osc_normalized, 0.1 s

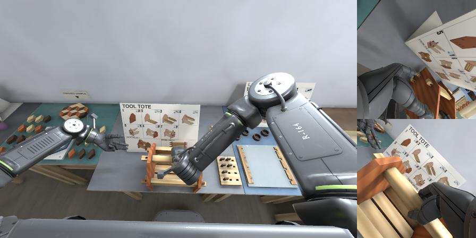R 346 20 181, -2 4 -100, 98 18 -1, 11, tips 14 24 104, 20 50 105, 5 45 104, -9 38 48, -18 32 45. L 423 264 200, -2 -99 -10, 0 -10 99, 81, tips 13 10 103, 20 -88 105, 5 -90 105, -8 -33 55, -18 -32 49. Base. Camera 132 4 737, 63 1 -78, 2 -100 0

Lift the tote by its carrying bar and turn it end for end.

[-0.061, 0.006, 0.027, -0.001, 0.002, 0.095, 0.99, 0.000, 0.000, 0.000, 0.000, 0.000, 0.000, 0.000, 0.000, 0.000, 0.000, 0.000, 0.000, 0.000, 0.000, 0.000, 0.000, 0.000, 0.000, 0.000, 0.000, 0.000, -1.00, 0.000, 0.000, 0.000, 0.000, 0.000, 0.000, 0.000, 0.000, 0.000, 0.000, 0.000, 0.000, 0.000, 0.000, 0.000, 0.000, 0.000, 0.000]
